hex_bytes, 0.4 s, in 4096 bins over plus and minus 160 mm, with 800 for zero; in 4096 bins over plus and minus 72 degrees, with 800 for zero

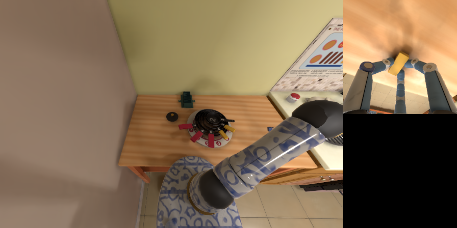R 609 691 262, 0 100 1, 99 0 -10, 23, tips 0 -22 147, 14 11 144, -15 11 145. Base. Head 0 52. Camera 707, 0 78 62, 100 0 0

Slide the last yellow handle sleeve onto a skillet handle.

8697256BC7EE802902F188008008008008008007F17EC802800800800800800
